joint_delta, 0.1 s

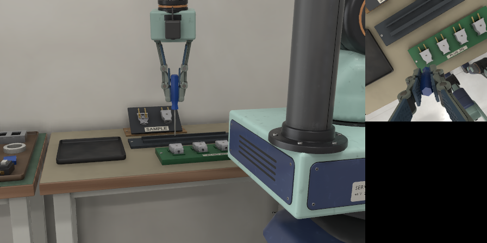R joints -88 36 -73 121 40 49 7, 402 180 1016, 10 -5 -99, -25 -97 2, 16. Torso joints 410. Base. Camera -486 393 1179, 94 -24 -25, -25 -97 1

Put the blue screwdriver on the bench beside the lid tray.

R477479559482493463385484
